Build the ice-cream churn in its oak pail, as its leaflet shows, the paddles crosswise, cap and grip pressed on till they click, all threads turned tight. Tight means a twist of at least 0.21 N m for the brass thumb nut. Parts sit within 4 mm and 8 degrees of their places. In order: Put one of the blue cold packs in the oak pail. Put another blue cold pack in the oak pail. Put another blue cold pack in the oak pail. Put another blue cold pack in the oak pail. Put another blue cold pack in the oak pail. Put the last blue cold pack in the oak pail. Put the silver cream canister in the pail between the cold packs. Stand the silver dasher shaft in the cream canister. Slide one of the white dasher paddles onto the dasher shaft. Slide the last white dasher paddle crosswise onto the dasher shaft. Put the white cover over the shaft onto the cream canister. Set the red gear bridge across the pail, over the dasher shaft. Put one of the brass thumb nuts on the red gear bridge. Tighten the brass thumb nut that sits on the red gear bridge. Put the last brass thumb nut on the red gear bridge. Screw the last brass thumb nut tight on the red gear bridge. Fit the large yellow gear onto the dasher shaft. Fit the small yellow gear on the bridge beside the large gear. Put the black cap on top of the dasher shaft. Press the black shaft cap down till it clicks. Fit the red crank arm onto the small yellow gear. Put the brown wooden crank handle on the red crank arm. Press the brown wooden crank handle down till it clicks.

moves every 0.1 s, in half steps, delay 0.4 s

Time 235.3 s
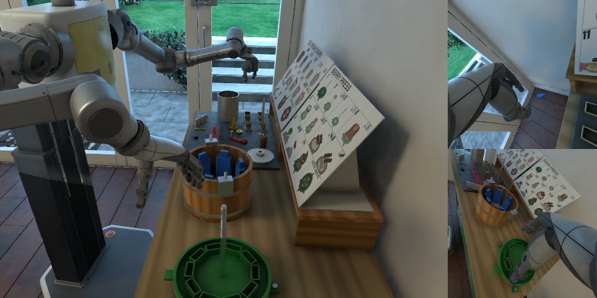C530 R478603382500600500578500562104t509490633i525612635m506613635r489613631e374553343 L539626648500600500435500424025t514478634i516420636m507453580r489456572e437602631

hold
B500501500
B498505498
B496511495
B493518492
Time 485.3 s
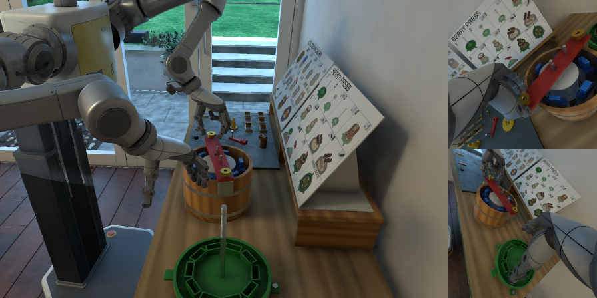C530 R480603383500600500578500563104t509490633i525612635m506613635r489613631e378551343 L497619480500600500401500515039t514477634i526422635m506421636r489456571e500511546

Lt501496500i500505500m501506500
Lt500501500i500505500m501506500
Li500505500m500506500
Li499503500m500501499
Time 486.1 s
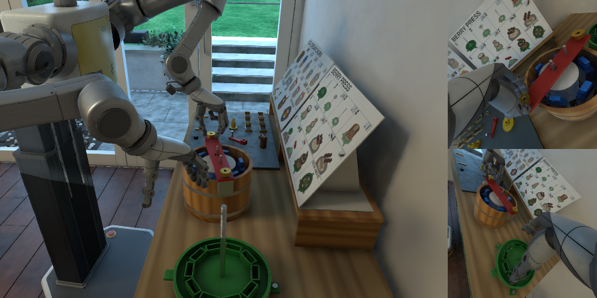C530 R480603383500600500578500563104t509490633i525612635m506613635r489613631e378551343 L497619480500600500401500515023t515472635i526432636m507433636r489456571e500511546

Lt503471489i498514495r500500497
Lt503471489r500500497
Lt503469488m499514494r500500497
Lt503465485i497516493m499516492r500499497
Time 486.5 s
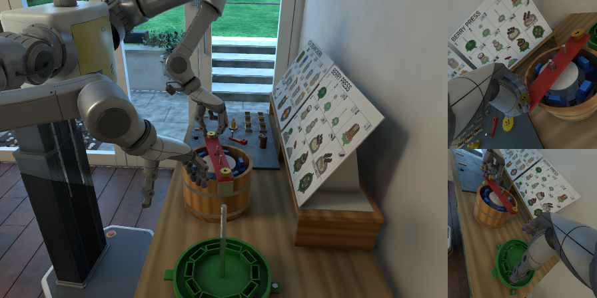C530 R480603383500600500578500563104t509490633i525612635m506613635r489613631e377551343 L497619480500600500401500515018t516468634i525433635m506435635r489456568e500512545

L500498502498502500500t504460481i497519492m499519490r500499497
L500498502498514500500t504460481r500499497
L500498500500526500500t504460481
L498498500500534500500t504460482r500499498
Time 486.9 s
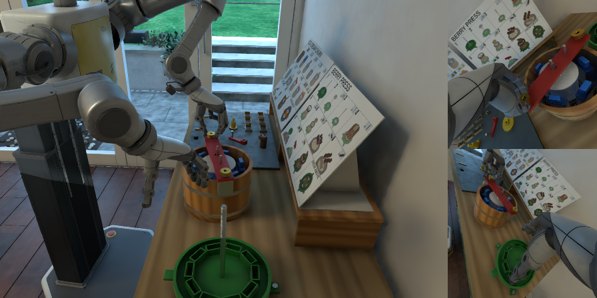C530 R480603383500600500578500563104t509490633i525612635m506613635r489613631e378551343 L497619480500600500401500515018t515468634i526433635m507435635r489456565e500512546

L498498500500536500500t505460482
L498498500500530500500t505460481m496519490r500498499e501498530
L498498500498520500500t505460481i496517493
L498498502498514500500t505460481m496520490
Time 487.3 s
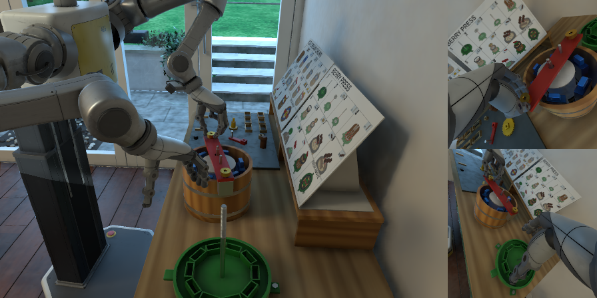C530 R480603383500600500578500563104t509490633i525612635m506613635r489613631e378551343 L497619480500600500403500526018t515469634i527434635m510435635r489455561e500512548

L500498504500514500500t505460481
L500498504500514500500t505460482
L500498504500516500500t505460482
L500498504500524500500t505460481
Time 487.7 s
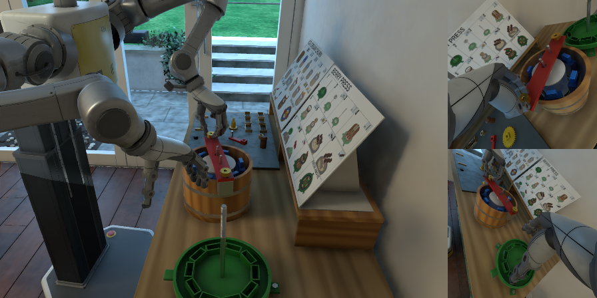C530 R480603382500600500578500563104t509490633i525612635m506613635r489613631e377552343 L497619480500600500409500542018t516468634i526435634m508434635r489453560e501512553

L500498504500530500500t505460481e497498524
L500498502498522500500t505460481
Lt505460482i496518493
Lt505461482
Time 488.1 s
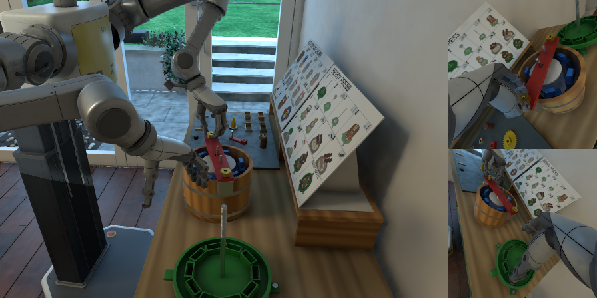C530 R480603383500600500578500563104t509490633i525612635m506613635r489613631e378551343 L497619480500600500414500551018t515468634i526434635m508434635r489453560e501512556

L496498500500502500500t505461482
Lt505461482
L498498502500500500500t505461482i498519493
Lt505461482
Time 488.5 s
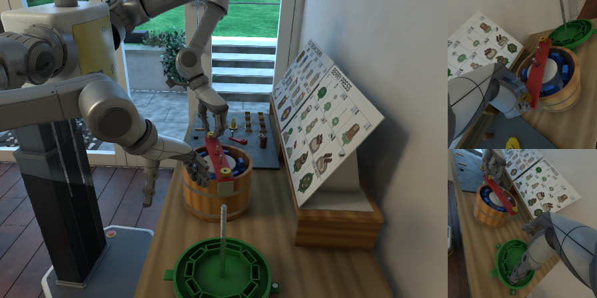C530 R480603383500600500578500563104t509490633i525612635m506613635r489613631e378551343 L497619480500600500420500560017t516468634i525433635m509435635r489453560e500512560

Lt505461482
Lt505461482
L498498502t505461482
Lt505461482
Lt505461482
Lt505461482
L498498502t505461482
Lt505461482
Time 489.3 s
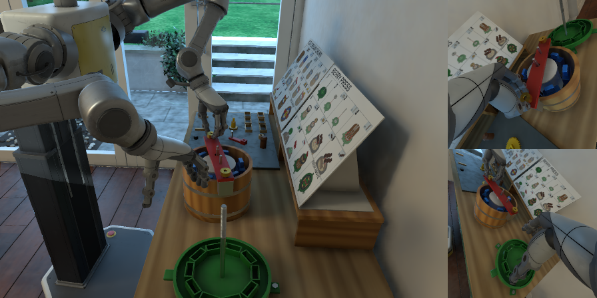C530 R480603383500600500578500563104t509490633i525612635m506613635r489613631e377551343 L497619480500600500421500561017t516467634i527434635m509436635r489453560e500512561

Lt505461482
Lt505461482
Lt505461482
Lt503477492i497510496m498510495
L496498500t500498500i500501500m500501500
L496498498t500501500i500499500m500499500
hold
Lt500500499i500499500m500499500
Li500499500
Lt500503499i500496500m501496499
Lt499505500i500492500m500490499r500502505
Lt499509500i499490500m500485499r500503507
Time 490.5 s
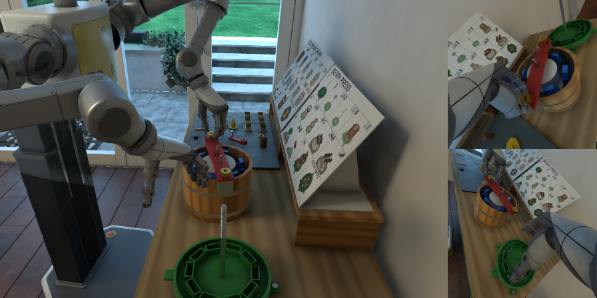C530 R480603383500600500578500563104t509490633i525612635m506613635r489613631e377551343 L497619480500600500421500561021t515470634i527432635m509434635r489453560e500512560

Lt499505500i499493500m498491500r500503507
Lt500502500m498497501r500501506
hold
Lr500500503
hold
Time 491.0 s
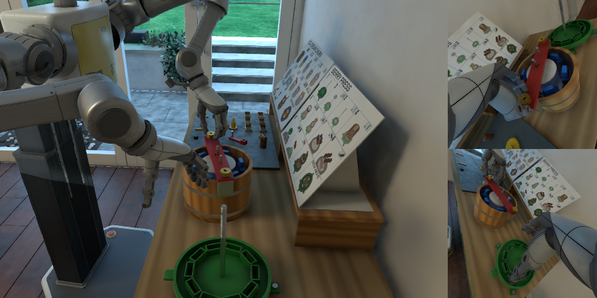C530 R480603383500600500578500563104t509490633i525612635m506613635r489613631e377551343 L497619480500600500421500561035t514476634i527425635m509424634r489455564e500512560

L498498502
hold
hold
hold
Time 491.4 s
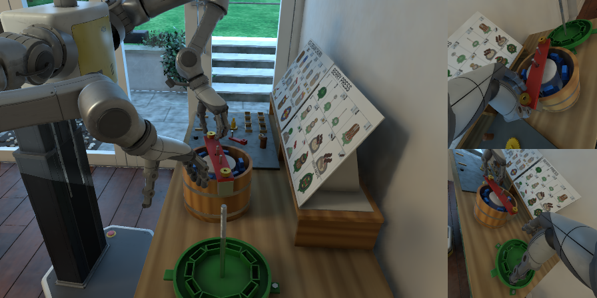C530 R480603383500600500578500563104t509490633i525612635m506613635r489613631e377551343 L497619480500600500421500561040t514478634i526421635m507421635r489456571e500512560

L498494502
L498488502
L498476502500502500500
L498464504
L496458504
L496462504e482462503
L498472502e486470499
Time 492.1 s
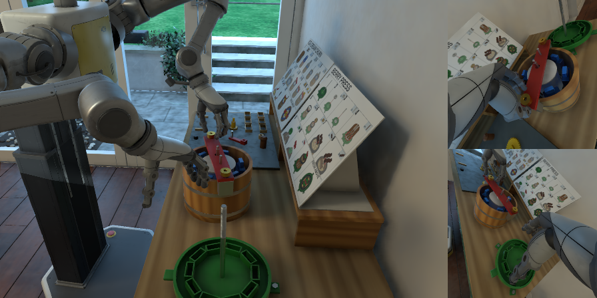C530 R480603383500600500578500563104t509490633i525612635m506613635r489613631e377551343 L497618480500600500421500561040t514478634i526421635m507421635r489456571e500511560

hold
hold
hold
hold
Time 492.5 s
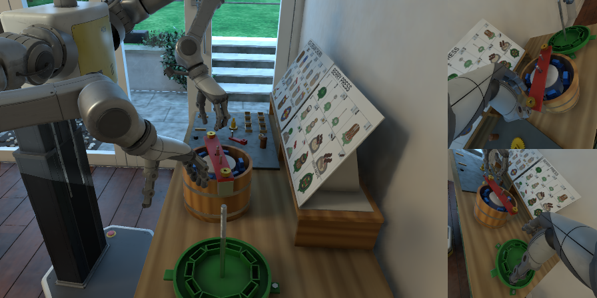C530 R480603383500600500578500563104t509490633i525612635m506613635r489613631e377552343 L497610480500600500421500562040t514478634i526421635m507421635r489456571e497504562

hold
Lt499502501i499496501m499504498
L498498502t498512502i497485502m498518488
Lt496523501i494477501m499529469
Lt496527499i493473498m500525458
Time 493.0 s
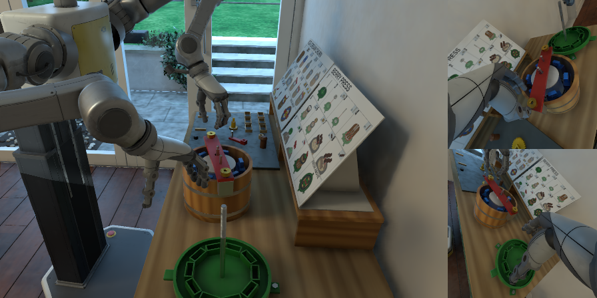C530 R480603383500600500578500563104t509490633i525612635m506613635r489613631e378551343 L497609480500600500421500562040t514478634i526421635m507421635r489456571e496502562

Lt497522497i494481497m501514463
Lt498512498i496490498m501504479
Lm501502491
Li499499500m500500494
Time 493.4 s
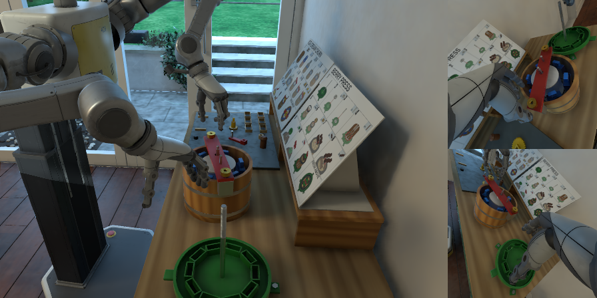C530 R480603383500600500578500563104t509490633i525612635m506613635r489613631e377552343 L497609480500600500421500562049t512489636i523407637m505440622r489456571e496502562

hold
Lm500499497
Li501499500m500500502
Li504499500m499497520
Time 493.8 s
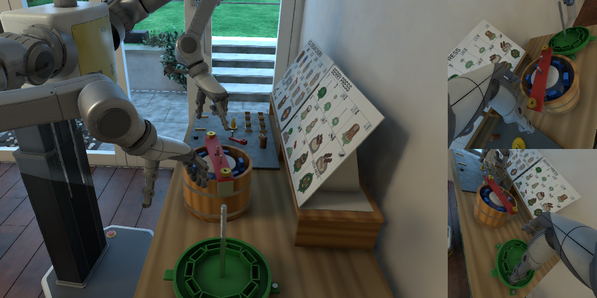C530 R480603383500600500578500563104t509490633i525612635m506613635r489613631e377552343 L497609480500600500421500562073t509510633i517388634m507454584r489456571e496502562

Li507499500m499474545
Li507500500m500448548
Li505500500m501445532
Lm501459511
Lm501479502
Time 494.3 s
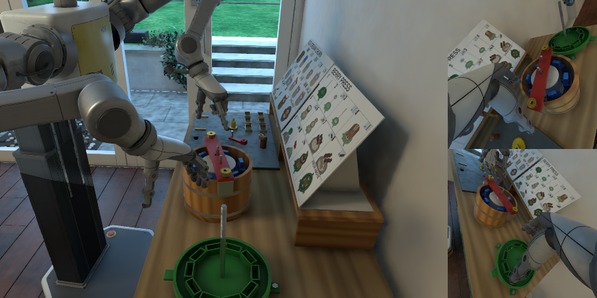C530 R480603383500600500578500563104t509490633i525612635m506613635r489613631e377552343 L497609480500600500421500562074t509510633i518388634m506454586r489456571e496502562

hold
hold
L498502502500498500500t501496501i500504501m500502500
L498506502500496500500t501493501i500508501m500506500
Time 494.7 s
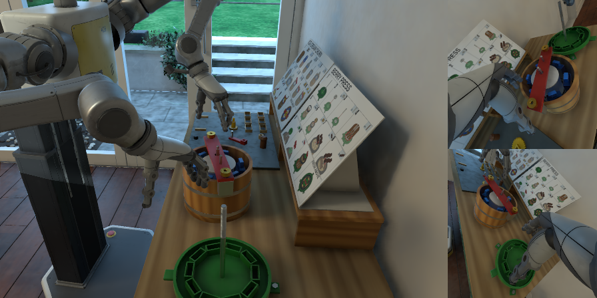C530 R480603383500600500578500563104t509490633i525612635m506613635r489613631e377552343 L497609480500600500421500562102t509510633i525388635m506397635r489456571e496502562

L498508502500494500500t502490501i500511501m500509500
L498508502500494500500t502489500i500511500m500510500
L498506502500494500500t502490500i501510500m500511500
L498506504498494500500t502490500i501510500m500511500
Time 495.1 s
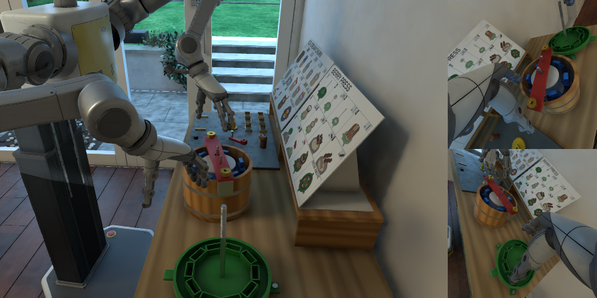C530 R480603383500600500578500563104t509490633i525612635m506613635r489613631e377552343 L497609480500600500421500561104t509510633i525388635m507388635r489456571e496502562

L498508504498494500500t502490500i500511500m500511500
L498508504500494500500t502489500i500511500m500511500
L498506502500494500500t502490500i500511500m500511500
L498506500500494500500t502490500i500505500m500511500
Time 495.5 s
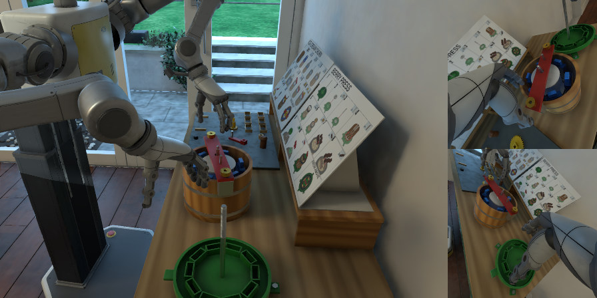C530 R480603383500600500578500563104t509490633i525612635m506613635r489613631e377552343 L497611480500600500418500558079t511496634i525402636m507400635r489456571e497504560

L498512502500494500500t501493500i500505500m500505500
L498516502500494500500t500498500i500504500m500504500
L498514502t500502500i500501500m500501500
L500510502500498498500t500495499i500504499m500505499e504508488
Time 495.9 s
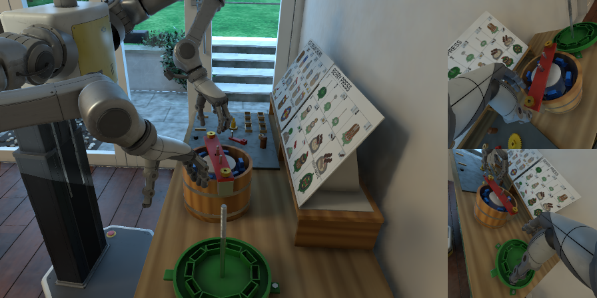C530 R480603383500600500578500563104t509490633i525612635m506613635r489613631e377552343 L497613480500600500416500554053t513484634i526416636m507414635r489456571e498506560

L498510502t500499500i500501500m500501500e504506490
L498510502t500498500i500502500m500501500
L498510504i500499500m500499500
L498508504
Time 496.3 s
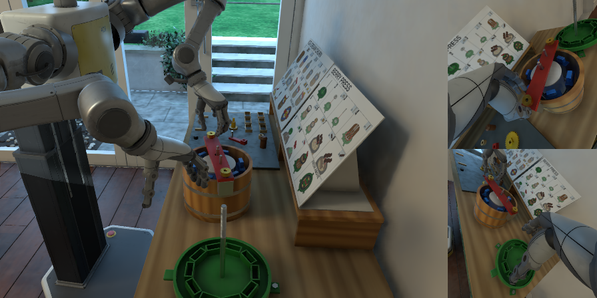C530 R480603383500600500578500563104t509490633i525612635m506613635r489613631e377552343 L497616480499600500414500551042t514479634i526421636m507421635r489456571e499509558

L498506504
hold
hold
Lt500499500i500501500m500501500
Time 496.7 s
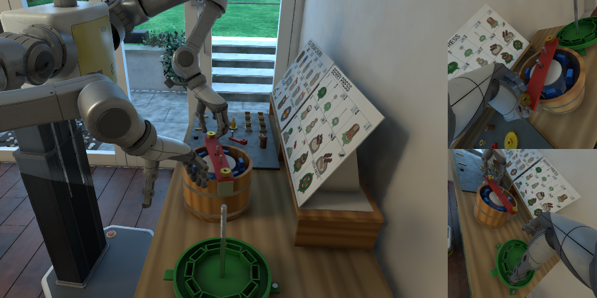C530 R480603383500600500578500563104t509490633i525612635m506613635r489613631e377551343 L497618480500600500414500551038t514477634i526423635m507422635r489456571e500511557

L498498502t501495500i500504500m500504500
hold
Li500504500m500504500
Lt501497500i500504500m500504500
Lt500497500i500504500m500504500
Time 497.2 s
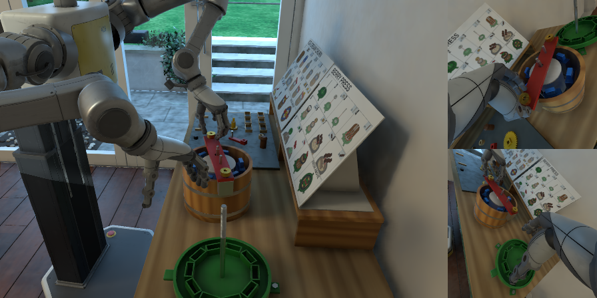C530 R480603383500600500578500563104t509490633i525612635m506613635r489613631e377551343 L497619480500600500414500551038t514477634i526422635m507423635r489456571e500512557

Lt501497500i500504500m500504500
Lt500501500i500504500m500504500
Li500504500m500504500
Li500504500m500504500
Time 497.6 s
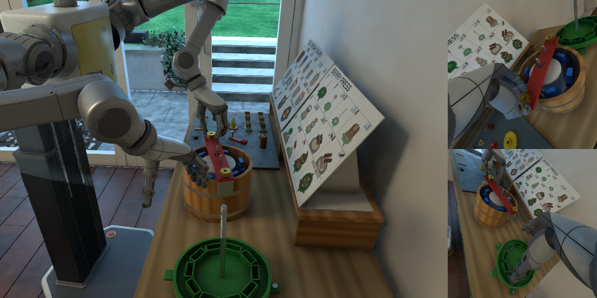C530 R480603383500600500578500563104t509490633i525612635m506613635r489613631e377551343 L497619480500600500414500551028t515472634i526428635m507428635r489456571e500512557

Li500505500m500505500
Lt501492499i499503499m500503499
Lt502476493i498510496m500509495r500500498
Lt504463485i497517493m499516491r500500497
Lt504461483i497519492m499518490r500500497
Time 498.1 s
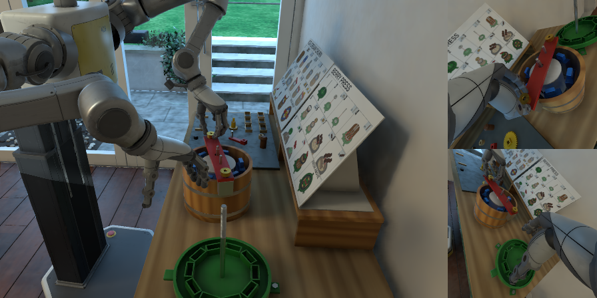C530 R480603383500600500578500563104t509490633i525612635m506613635r489613631e377551343 L497619480500600500414500551023t515473634i526433635m507433635r489456571e500512557

Lt504461483i496521492m499519491r500500497
Lt504462483r500500497
Lt504462483m498519491r500500497
Lt504461482r500499497
Lt504461482r500499497
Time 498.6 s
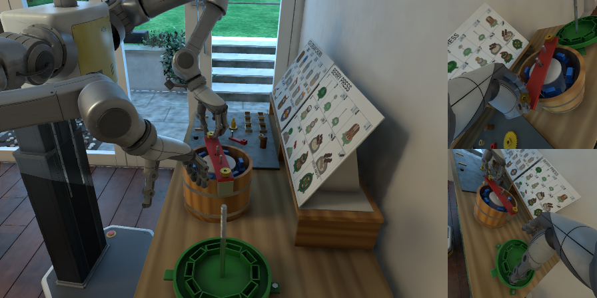C530 R480603383500600500578500563104t509490633i525612635m506613635r489613631e377551343 L497619480500600500414500551018t515469633i526434635m507434634r489456568e500512557

L498498502500506500500t504461482r500499497
L498498502500514500500t504461482i497521491r500499497
L498498502500518500500t504461482
L498498502500518500500t504462483r500499499
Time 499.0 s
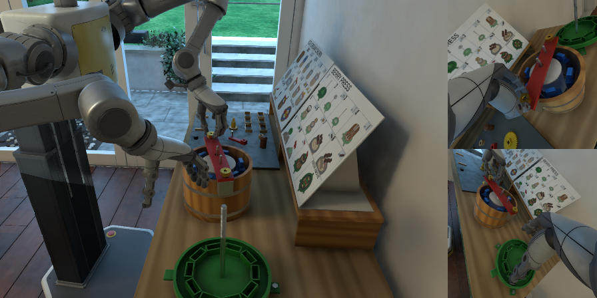C530 R480603383500600500578500563104t509490633i525612635m506613635r489613631e377551343 L497619480500600500414500551018t515469634i525434635m508435635r489456565e500512557

Lt503468488i498518493m498515493r500499499
Lt502473490i498515494m498512494
Lt503469488i497517493m498514493
Lt503465485i496519492m498516492
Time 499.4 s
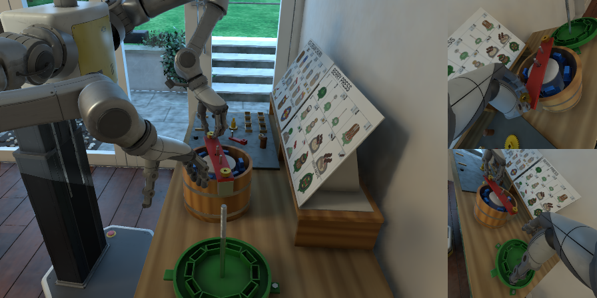C530 R480603383500600500578500563104t509490633i525612635m506613635r489613631e377551343 L497619480500600500418500558018t516468634i525434635m508435635r489455561e500512559

L496498500500502500500t504462483i496521491m498517491
L496498500500510500500t504462483m499517491
L496498502498516500500t504462483e498496510
L496498502498518500500t503462483m501516492
L496498502500518500500t503462483
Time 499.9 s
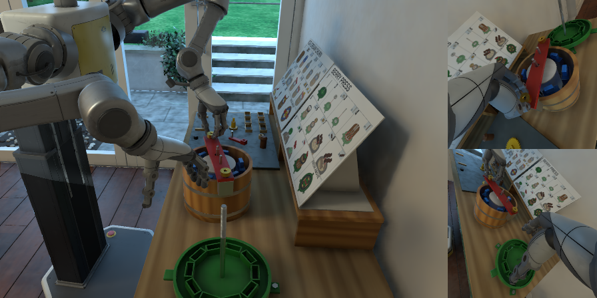C530 R480603383500600500578500563104t509490633i525612635m506613635r489613631e377552343 L497619480500600500421500561017t516468634i526434635m507436634r489454560e500512561

Lt503462483i497522491
Lt503462483
L494498500500502502500t503462483
Lt503462483
